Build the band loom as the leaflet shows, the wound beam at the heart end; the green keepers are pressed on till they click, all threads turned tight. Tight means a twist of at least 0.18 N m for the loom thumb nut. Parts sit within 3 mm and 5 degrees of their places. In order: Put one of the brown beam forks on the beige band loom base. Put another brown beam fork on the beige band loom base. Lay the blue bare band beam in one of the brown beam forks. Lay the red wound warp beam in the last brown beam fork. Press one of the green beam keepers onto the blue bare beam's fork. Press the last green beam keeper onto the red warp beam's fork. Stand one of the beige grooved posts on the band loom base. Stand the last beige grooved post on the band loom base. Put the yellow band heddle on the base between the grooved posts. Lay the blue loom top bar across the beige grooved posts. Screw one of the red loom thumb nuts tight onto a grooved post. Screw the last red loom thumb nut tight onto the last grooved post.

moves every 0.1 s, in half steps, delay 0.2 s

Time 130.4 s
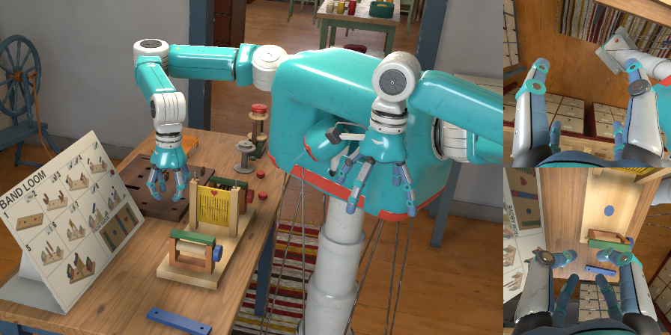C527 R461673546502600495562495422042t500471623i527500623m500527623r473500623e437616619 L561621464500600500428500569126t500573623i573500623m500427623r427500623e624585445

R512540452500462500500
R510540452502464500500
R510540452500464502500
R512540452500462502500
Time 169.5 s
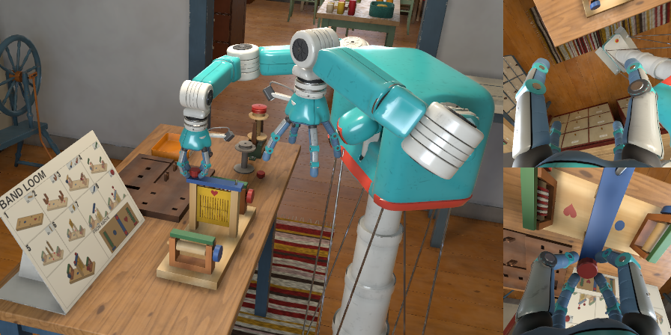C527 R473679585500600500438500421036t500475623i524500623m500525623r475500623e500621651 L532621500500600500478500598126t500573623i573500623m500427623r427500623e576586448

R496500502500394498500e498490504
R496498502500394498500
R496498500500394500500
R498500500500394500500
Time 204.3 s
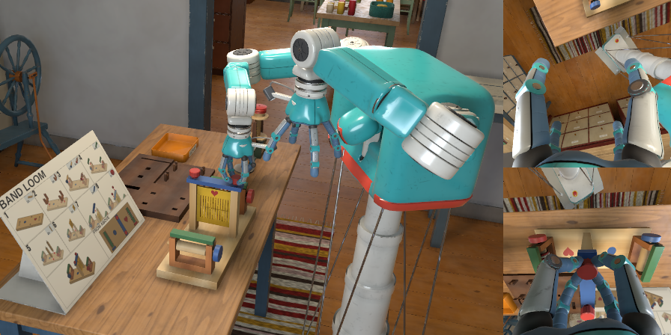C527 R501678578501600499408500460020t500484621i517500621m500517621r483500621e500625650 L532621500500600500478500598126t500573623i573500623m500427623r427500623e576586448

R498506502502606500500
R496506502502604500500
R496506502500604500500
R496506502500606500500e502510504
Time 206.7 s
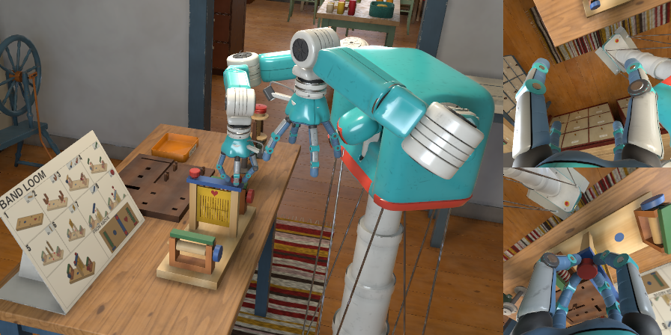C527 R501678578501600500401501490029t500479622i521500622m500521622r479500621e500626649 L532621500500600500478500598126t500573623i573500623m500427623r427500623e576586448

R498498500500394500500t500498501i502500501m500502501r498500501
R496498500500396500500r498500501
R496498500500396500500
R496498502500394500500m500501500e498484500
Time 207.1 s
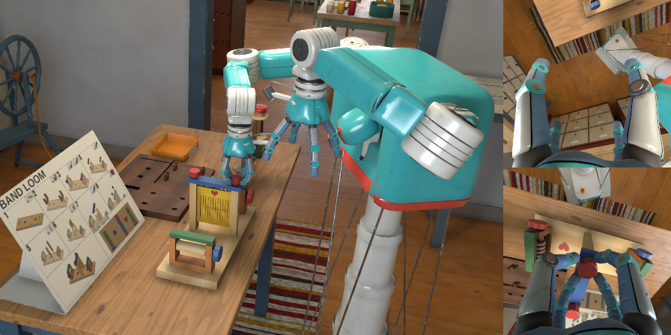C527 R501678578501600500438500422034t500476623i524500623m500524623r476500622e500624650 L532621500500600500478500598126t500573623i573500623m500427623r427500623e576586448

R496500502500394500500
R498500500500396500500
R498500500500396500500
R498498500500394500500
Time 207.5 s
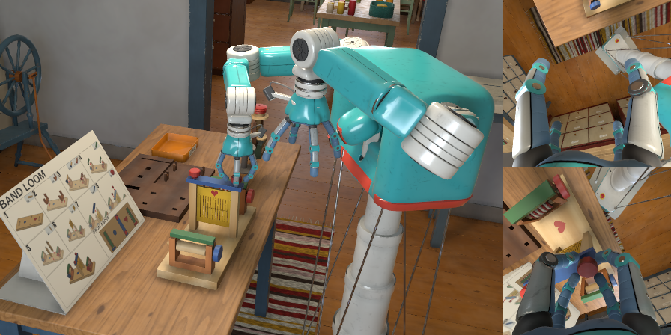C527 R501678578501600500512500401036t500475623i524500623m500525623r475500623e500622650 L532621500500600500478500598126t500573623i573500623m500427623r427500623e576586448

R496498502500396500500
R496498502500394500500
R498500500500394500500
R498500500500396500500e498484502
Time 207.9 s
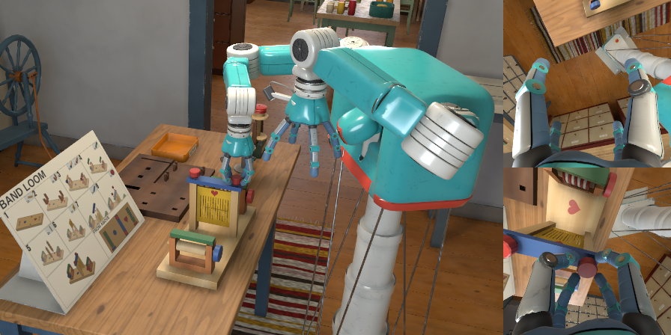C527 R501678578501600500572499431036t500475623i525500623m500525623r475500623e499621650 L532621500500600500478500598126t500573623i573500623m500427623r427500623e576586448

R498498500500396498500
R496498500500394500500
R496500502500394500500
R498500502500396500500
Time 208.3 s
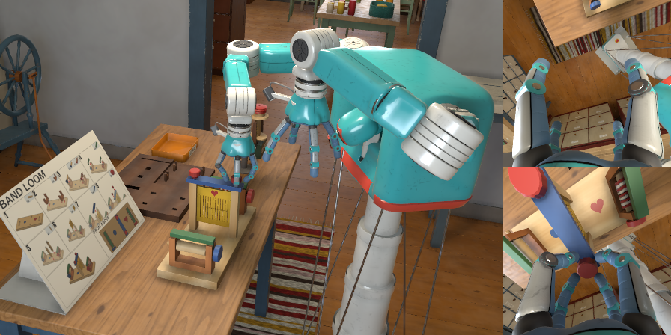C527 R501678578501600500599499512036t500475623i525500623m500525623r475500623e499618649 L532621500500600500478500598126t500573623i573500623m500427623r427500623e576587448

R496498502500396500500
R496498500500394500500
R498500500500402500500
R498500500500438500500
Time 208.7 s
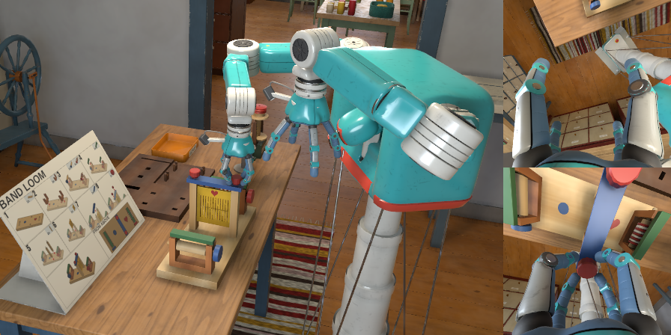C527 R501678578501600500561500579036t500475623i525500623m500525623r475500623e499618649 L532621500500600500478500598126t500573623i573500623m500427623r427500623e576587448

hold
hold
hold
Rt500505500i495500500m500495500r505500500
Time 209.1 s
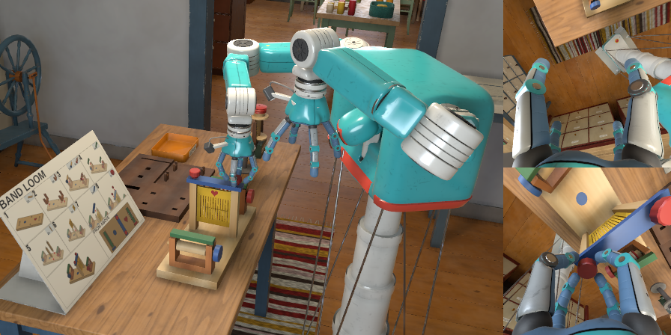C527 R501678578501600500518500598036t500475623i525500623m500525623r475500623e499618649 L532621500500600500478500598126t500573623i573500623m500427623r427500623e576587448

hold
Rt500505500i495500500m500495500r505500500
Rt500504499i494500498m500494498r506500498
Rt500513494i481500491m500481491r519500491
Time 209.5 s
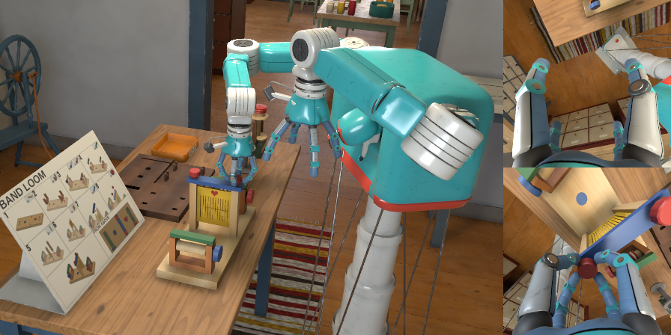C527 R501678578501600500518500598030t500479623i522500623m500522623r478500623e499618649 L532621500500600500478500598126t500573623i573500623m500427623r427500623e576587448

Rt500503499i496500499m500496499r504500499
Rt500506497i490500496m500490496r510500496
Rt500511495i484500492m500484492r516500492
R496498502500512498500
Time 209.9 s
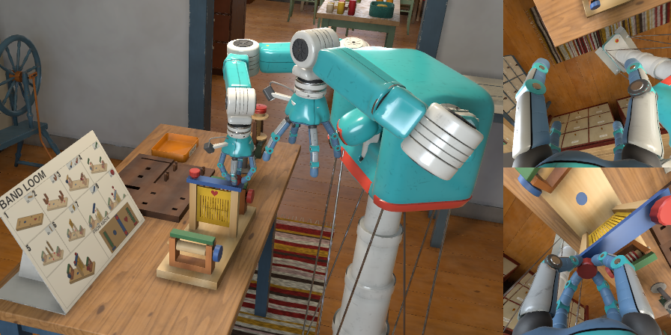C527 R501678578501600500519500598023t500482622i518500622m500518622r482500622e499618649 L532621500500600500478500598126t500573623i573500623m500427623r427500623e576587448

R496500502500534498500t500510495i485500492m500485492r515500492e500494500
R498500502500560500500i486500493m500486493r514500493
R498500500500586500500t500508496i487500494m500487494r513500494
R498502500500600500500
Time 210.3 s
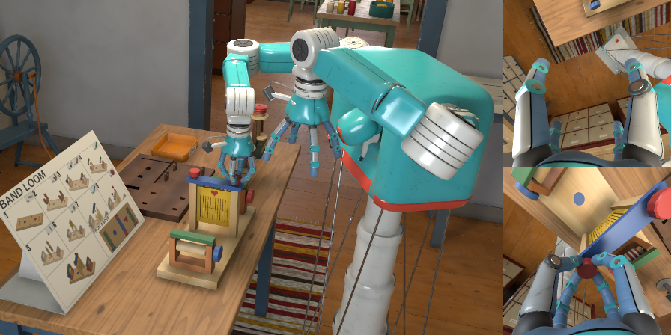C527 R501678578501600500530499595022t500483622i517500622m500518622r482500622e499617649 L532621500500600500478500598126t500573623i573500623m500427623r427500623e576586448

R496502500500604500500
R498502502500606500500
R498502502500606500500t500510496i485500493m500485493r515500493
R496502500500606500500t500511495i484500492m500484492r516500492e500502502
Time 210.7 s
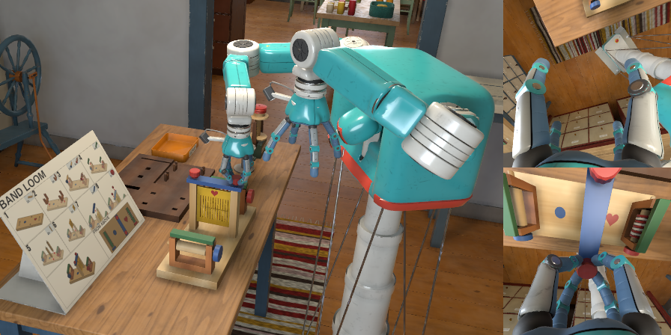C527 R501678578501600500584499553022t500483622i517500622m500518622r482500622e499619649 L532621500500600500478500598126t500573623i573500623m500427623r427500623e576586448

R496502500500606500500
R498502500500606500500t500510495i485500492
R498502502500606498500t500509495i486500493m500486493r514500493
R496502502500606498500
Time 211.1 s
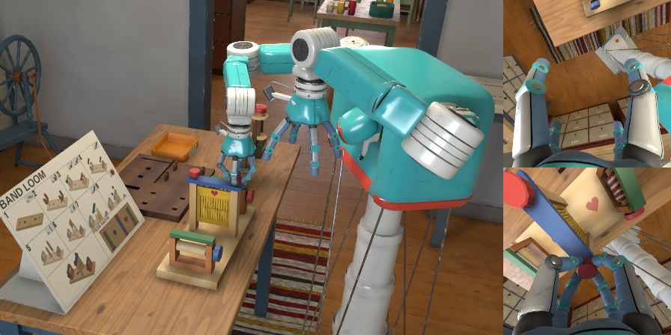C527 R501678578501600500599499487022t500483622i517500622m500518622r482500622e499620650 L532621500500600500478500598126t500573623i573500623m500427623r427500623e576586448

R496502502500606500500
R496502500500606500500t500511495i484500492m500484492r516500492e500502500
R496502500500604500500t500513494i482500490m500481490r519500490
R496502502500604500500i481500489r520500489
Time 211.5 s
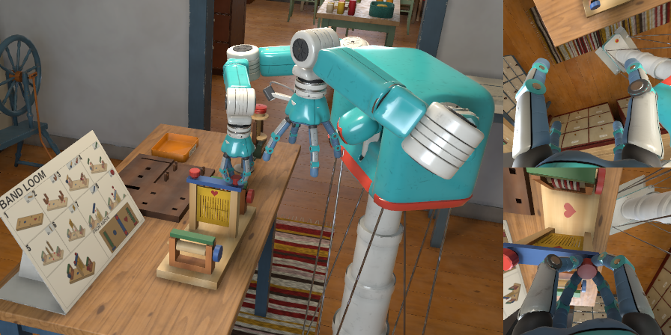C527 R501678578501600500552499414022t500483622i517500622m500518622r482500622e500622650 L532621500500600500478500598126t500573623i573500623m500427623r427500623e576586448

R498502502500606498500i481500490
R496502502500606498500t500512494r519500490
R496502502500606500500i483500491m500482491r518500491
R496502500500606500500t500511494
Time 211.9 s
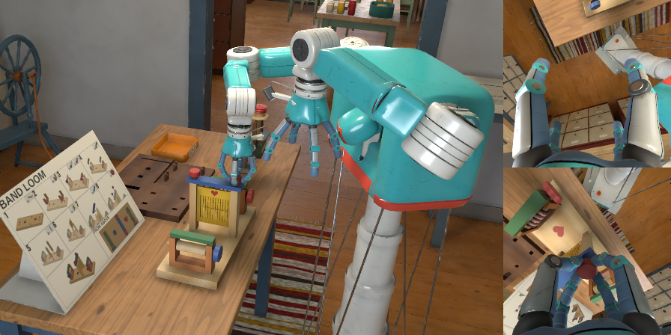C527 R501678578501600500476500403021t500483622i517500622m500518622r482500622e500623650 L532621500500600500478500598126t500573623i573500623m500427623r427500623e576586448

R496502500500606500500m500483491r517500491e502506498
R496502502500606498500
R498502502500606498500m500482491r518500491
R498500502500606500500t500512494i482500490m500481490r519500490
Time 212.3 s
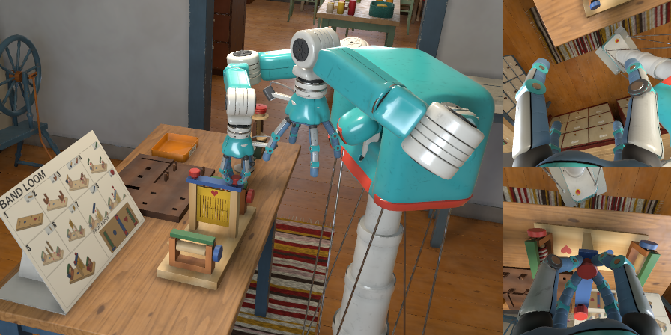C527 R501678578501600500414500449022t500483622i517500622m500518622r482500622e500625650 L532621500500600500478500598126t500573623i573500623m500427623r427500623e576586448

R496500500502606500500t500513494i481500490m500480490
R496500500500604500500r520500489e500506502
R498500502500606500500
R498500502500606500500m500481490r519500490
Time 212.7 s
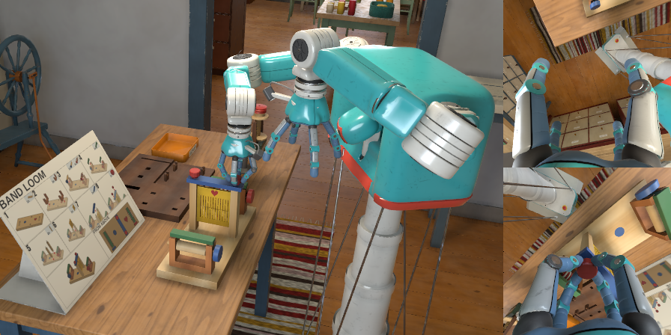C527 R501678578501600500403501526021t500483622i517500622m500518622r482500622e501628649 L532621500500600500478500598126t500573623i573500623m500427623r427500623e576586448

R496500502500606500500t500512494i483500491m500482491r518500491
R496502500500582500500t500511495i484500492m500483492r517500492
R498502500500538500500m500484492r516500492
R498500502500510500500t500510495i485500493
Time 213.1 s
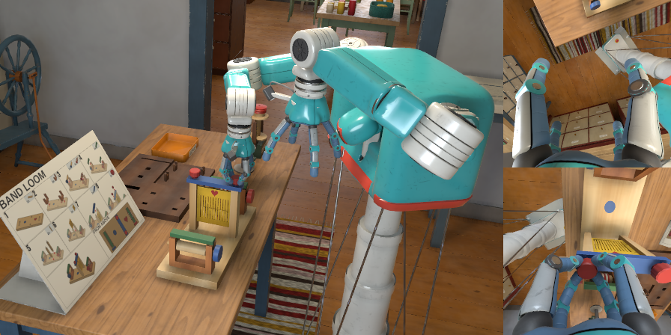C527 R501678578501600500451501587021t500483622i517500622m500518622r482500622e501631649 L532621500500600500478500598126t500573623i573500623m500427623r427500623e576586448

Rm500485492r515500492
Ri486500493m500485493r515500493
Rt500505498i492500497m500492497r508500497
R496502500500498498500t500500501i499500500m500499500r500500501
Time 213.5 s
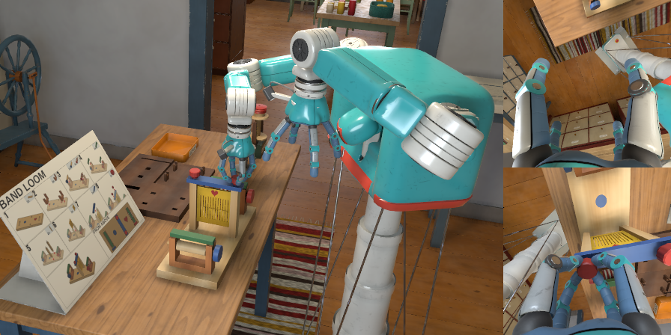C527 R501678578501600500467500594022t500483622i517500622m500518622r482500622e501632649 L532621500500600500478500598126t500573623i573500623m500427623r427500623e576586448

Rt500498500i501500500m500501500r499500500
R498502500500498500500t500497500i503500500m500503500r498500500
R498500500500484500500t500497499i504500499m500504499r497500499
R498498500500462500500t500496500i504500500m500504500r496500500
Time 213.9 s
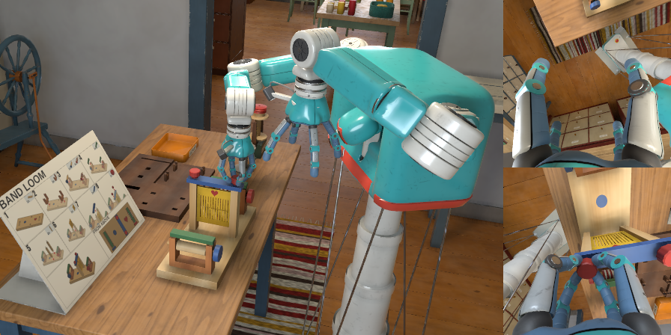C527 R501678578501600500466501594024t500481623i518500623m500519623r481500623e501632649 L532621500500600500478500598126t500573623i573500623m500427623r427500623e576586448

R496496502500438500500t500497500i503500500m500503500r497500500
R496496502500414500500t500497500i503500500m500502500r497500500
R496496500500400500500t500498500i502500500m500502500r498500500
R496498500500396500500e496480502
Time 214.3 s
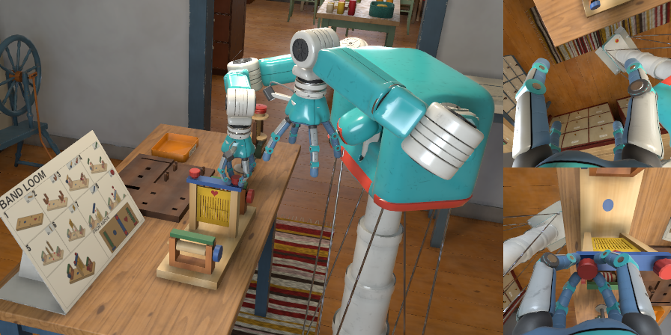C527 R501678578501600500442501582032t500477623i522500622m500523622r477500623e501631649 L532621500500600500478500598126t500573623i573500623m500427623r427500623e576586448

R496498500500396498500i501500501m500501501
R498498502500396498500i501500501
R498500502498394500500
R496500500498394500500
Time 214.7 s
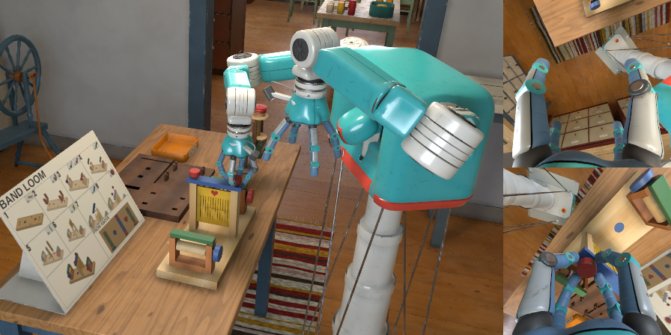C527 R501678578501600500402501519036t500475623i524500622m500525623r476500623e500627649 L532621500500600500478500598126t500573623i573500623m500427623r427500623e576586448

R496498500500394500500
R498498500500396500500
R498500502500396500500
R496500502500396500500e498486500
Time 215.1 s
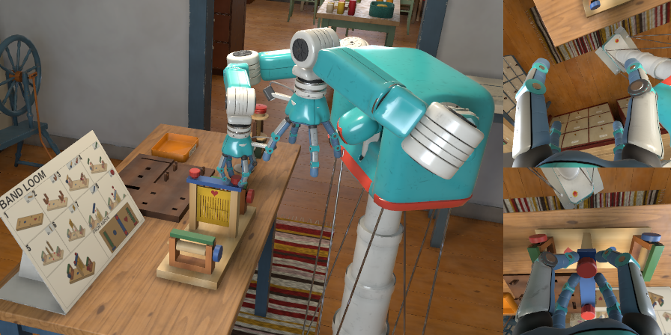C527 R501678578501600500418500443036t500475623i525500623m500525623r476500623e500625650 L532621500500600500478500598126t500573623i573500623m500427623r427500623e576586448

R496498500500394500500
R496498500500394500500
R498500502500394498500
R498500502500394498500
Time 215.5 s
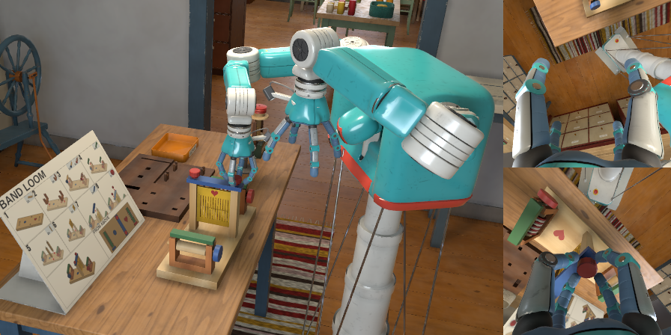C527 R501678578501600500482500402036t500475623i525500623m500525623r476500623e500623650 L532621500500600500478500598126t500573623i573500623m500427623r427500623e576586448

R496498502500394500500
R496498500500396500500
R496498500500396500500e498484500
R498500500498394500500
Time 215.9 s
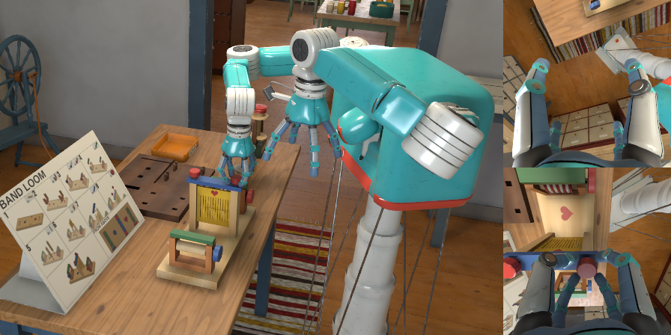C527 R501678578501600500558499418036t500475623i525500623m500525623r476500623e500622650 L532621500500600500478500598126t500573623i573500623m500427623r427500623e576586448

R498500502498394500500
R498498502500396500500
R496498500500396500500
R496500500500394500500
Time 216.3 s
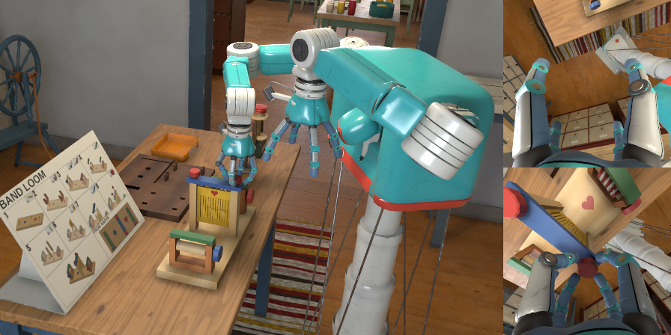C527 R501678578501600500599499484036t500475623i525500623m500525623r476500623e499620650 L532621500500600500478500598126t500573623i573500623m500427623r427500623e576586448

R498500500500394500500
R498498500500396500500
R498498500500396500500e500488500
R496498502500394500500
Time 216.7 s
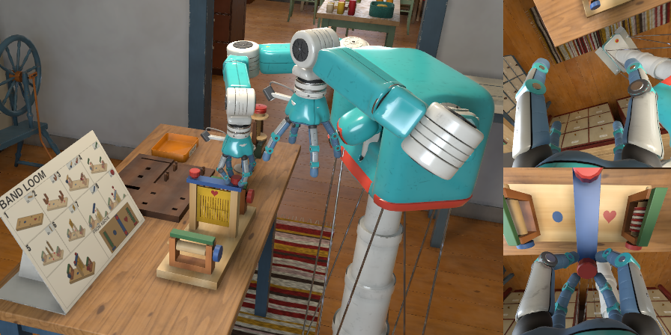C527 R501678578501600500586499551036t500475623i525500623m500525623r476500623e499619649 L532621500500600500478500598126t500573623i573500623m500427623r427500623e576586448

R496500502500418500500
R496502502500460498500
hold
R498498500
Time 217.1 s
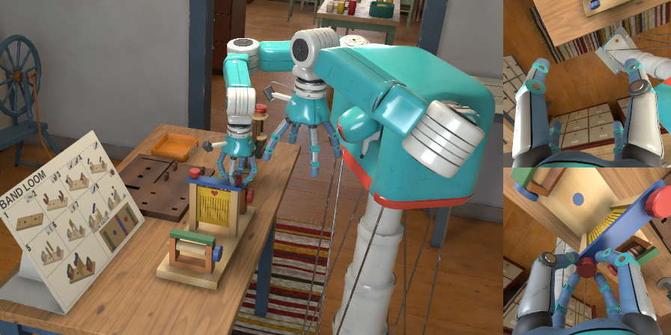C527 R501678578501600500522500598036t500475623i525500623m500525623r476500623e499617649 L532621500500600500478500598126t500573623i573500623m500427623r427500623e576586447

hold
hold
Rt500503501i495500500m500495500r503500501
Rt500504501m500494500r504500501
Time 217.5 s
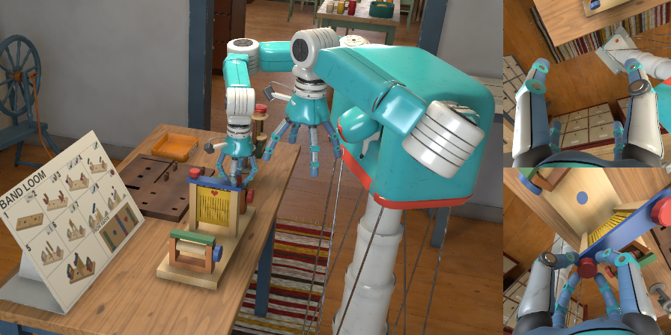C527 R501678578501600500517500599036t500475623i525500623m500525623r476500623e499617649 L532621500500600500478500598126t500573623i573500623m500427623r427500623e576586447

Rt500505500i494500500r504500500
Rt500502499i498500499m500497499
Rt500509496i488500495m500488495r512500495
Rt500514494i481500490m500480490r519500491
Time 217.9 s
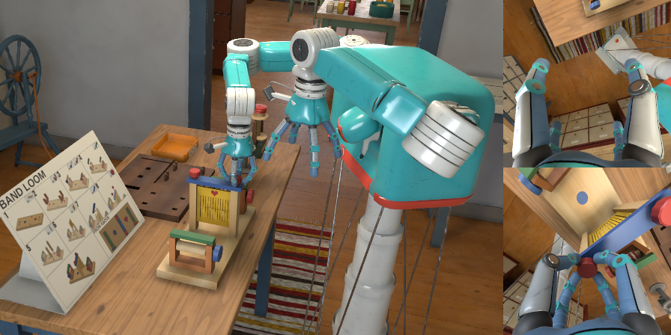C527 R501678578501600500517500598028t500479624i521500623m500520624r478500624e499617649 L532621500500600500478500598126t500573623i573500623m500427623r427500623e576586447

R496498500500504500500t500513494
R496500500500522500500t500515493i479500489m500479488r521500489
R496500502500548500500t500513493i481500490m500480489r519500490
R498500502500574500500t500513494i482500491m500481490r518500491
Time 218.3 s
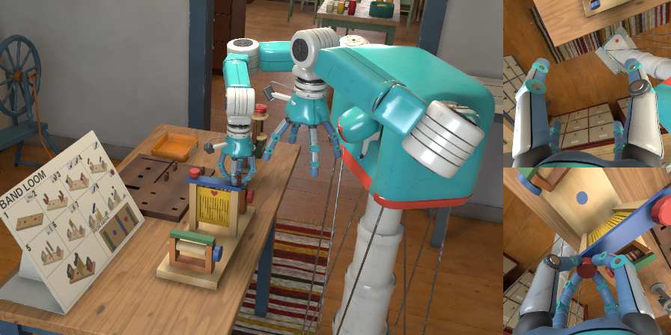C527 R501678578501600500519499598023t500482622i518500622m500518623r482500622e499617649 L532621500500600500478500598126t500573623i573500623m500427623r427500623e576586447

R498502502500594500500t500512494i483500492m500483491r517500491
R498502500500604500500t500511494i484500492
R498502500500606500500t500512494i483500492
R496502500500606500500t500513493i481500490m500480489r519500490
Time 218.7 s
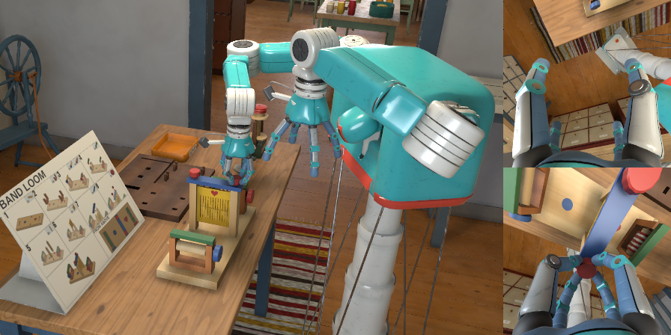C527 R501678578501600500565499576022t500482622i518500622m500517622r482500622e499619649 L532621500500600500478500598126t500573623i573500623m500427623r427500623e576586447

R496502502500606500500t500516492i478500488m500478487r522500488
R496502502500606500500t500516491i477500486m500476486r523500486e500502502
R498502502500606500500
R496502502500606498500i477500487
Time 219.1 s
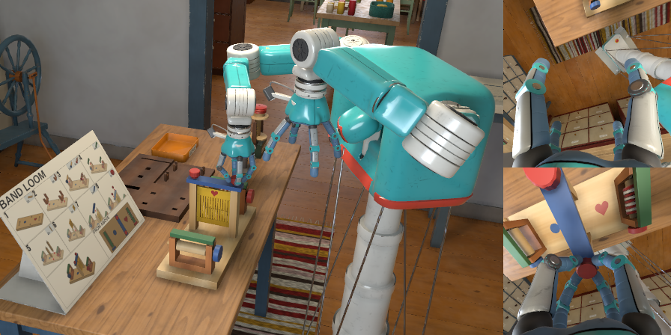C527 R501678578501600500600499507022t500482622i518500622m500517622r482500622e500621650 L532621500500600500478500598126t500573623i573500623m500427623r427500623e576586447

R496502500500606498500t500517491i476500486m500476485r524500486
R498502500500606500500i475500485m500475484r525500485
R498502502502606500500t500518490m500474484
R496502502500606498500
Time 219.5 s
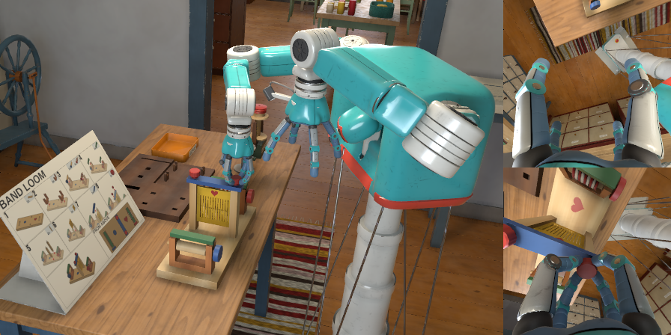C527 R501678578501600499575499434022t500482622i517500622m500517622r482500622e500622650 L532621500500600500478500598126t500573623i573500623m500427623r427500623e576586447

R496502500500606500500e500504504
R498502502500606500500
R498500502500604500500
R498500502500606498500
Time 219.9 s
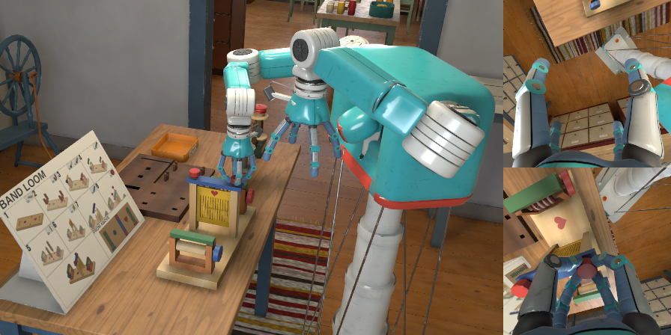C527 R501678578501600500505500400021t500482622i517500622m500517622r482500622e500624650 L532621500500600500478500598126t500573623i573500623m500427623r427500623e576586447

R498502500500606498500
R498502500500604500500
R498500500500606500500
R498500502500606500500
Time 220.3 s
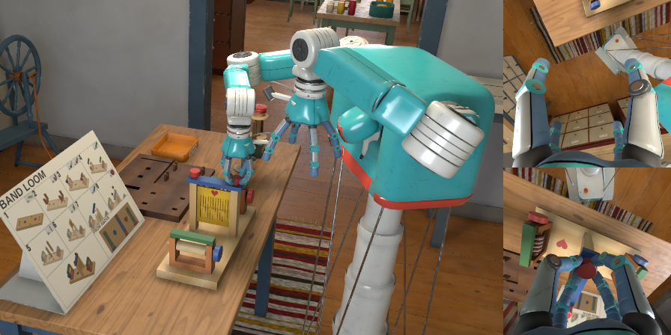C527 R501678578501600500433500426021t500482622i517500622m500517622r482500622e501627650 L532621500500600500478500598126t500573623i573500623m500427623r427500623e576586448

R496500502500606500500
R498500500500606500500e502508502
R498500500500606500500
R498500500500606500500
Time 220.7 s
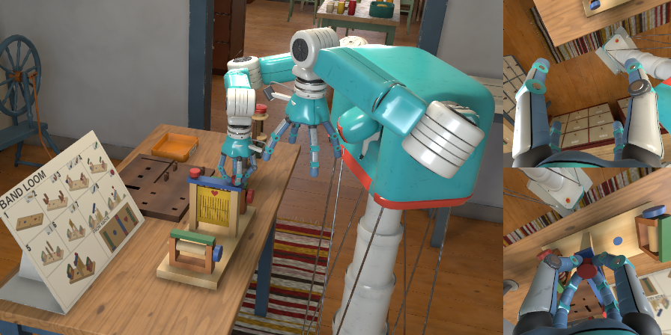C527 R501678578501600500400501497021t500482622i517500622m500517622r482500622e501631649 L532621500500600500478500598126t500573623i573500623m500427623r427500623e576586448

R498500502500606500500
R498500502500606500500
R496500500500598500500
R496500500500562500500
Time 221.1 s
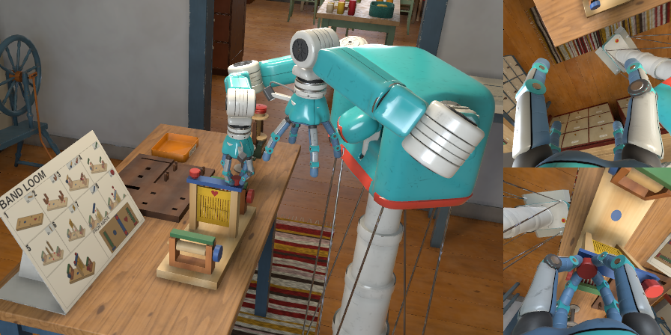C527 R501678578501600500428501569021t500482622i517500622m500517622r482500622e502633649 L532621500500600500478500598126t500573623i573500623m500427623r427500623e576586447

hold
R498500500500504500500
hold
hold
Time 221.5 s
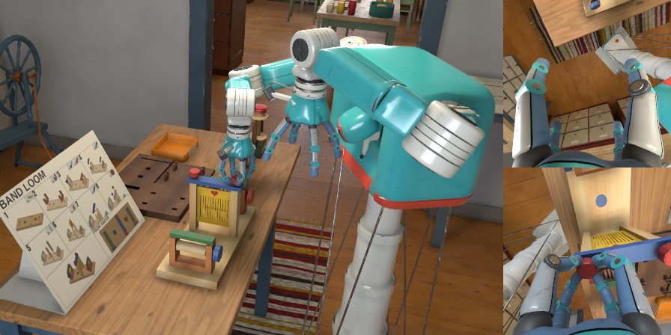C527 R501678578501600500467500594021t500482622i517500622m500517622r482500622e503636649 L532621500500600500478500598126t500573623i573500623m500427623r427500623e576586447

Rt500514493i481500490m500480489r520500489
R498500502500498500500t500505498i493500497m500493497r507500497
Rt500499500i501500500m500501500r499500500
R496500500500494498500t500498500i502500500m500502500r498500500
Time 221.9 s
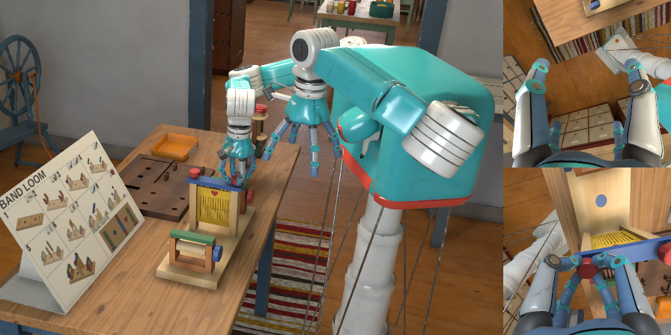C527 R501678578501600500467500595022t500482622i517500622m500517622r482500622e503636648 L532621500500600500478500598126t500573623i573500623m500427623r427500623e576586447

R496500500500474498500t500497500i503500500m500503500r497500500
R496500500500452500500t500497500r497500500
R498498502498426500500i502500500m500502500
R498496502498406500500
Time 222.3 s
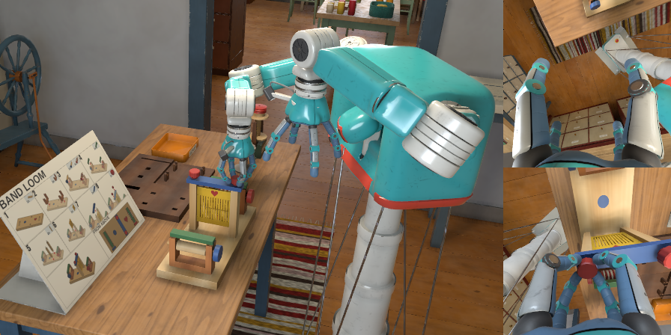C527 R501678578501600500459500591027t500480622i520500622m500520623r480500622e503636648 L532621500500600500478500598126t500573623i573500623m500427623r427500623e576586447

R496496502500396500500m500502500r499500500e493474507
R496498500500394500500t500499500i502500500m500503500r498500500
R496498500500396500500t500498501r498500501
R496498500500396500500i502500501r498500501
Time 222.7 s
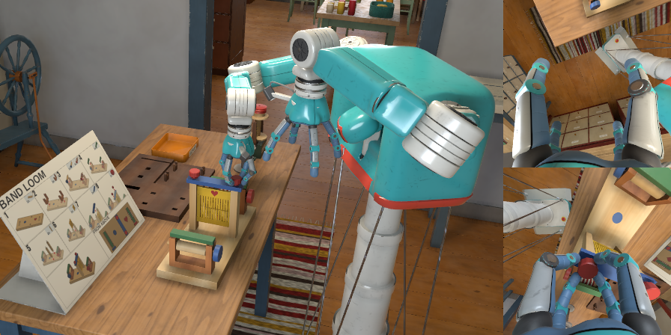C527 R501678578501600500412501547031t500477622i522500622m500522623r478500622e502632649 L532621500500600500478500598126t500573623i573500623m500427623r427500623e576586447

R498498502500396498500i502500501
R498500502500396498500t500499500r499500500
R496500500500394500500
R496498500500396500500
